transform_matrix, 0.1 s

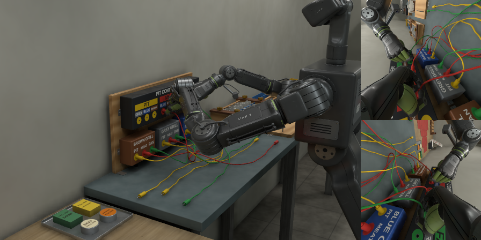R 639 -113 198, 74 1 -67, -1 100 0, 0, tips 19 38 104, 19 52 106, 7 43 69, -10 41 61, -21 40 55. L 640 46 199, 74 0 -67, 0 100 1, 0, tips 18 -35 105, 19 -53 107, 7 -43 71, -10 -40 63, -21 -39 57. Base. Camera -276 1438 653, 50 -82 -28, -85 -53 0
right matrix: -0.672 -0.006 0.741 0.639 -0.003 1.000 0.006 -0.113 -0.741 0.002 -0.672 0.198; gripper: 0.000; thumb: 0.019 0.038 0.104; index: 0.019 0.052 0.106; middle: 0.007 0.043 0.069; ring: -0.010 0.041 0.061; little: -0.021 0.040 0.055
left matrix: -0.672 0.003 0.740 0.640 0.006 1.000 0.002 0.046 -0.740 0.006 -0.672 0.199; gripper: 0.000; thumb: 0.018 -0.035 0.105; index: 0.019 -0.053 0.107; middle: 0.007 -0.043 0.071; ring: -0.010 -0.040 0.063; little: -0.021 -0.039 0.057
base: 0.000 0.000 0.000

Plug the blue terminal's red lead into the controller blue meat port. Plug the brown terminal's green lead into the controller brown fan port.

right matrix: -0.666 0.000 0.746 0.651 0.002 1.000 0.002 -0.115 -0.746 0.003 -0.666 0.200; thumb: 0.018 0.043 0.102; index: 0.020 0.046 0.103; middle: 0.007 0.043 0.066; ring: -0.010 0.041 0.059; little: -0.021 0.040 0.053
left matrix: -0.667 -0.003 0.745 0.650 0.002 1.000 0.006 0.049 -0.745 0.006 -0.667 0.201; thumb: 0.018 -0.041 0.103; index: 0.020 -0.046 0.104; middle: 0.007 -0.043 0.069; ring: -0.010 -0.040 0.061; little: -0.020 -0.039 0.054
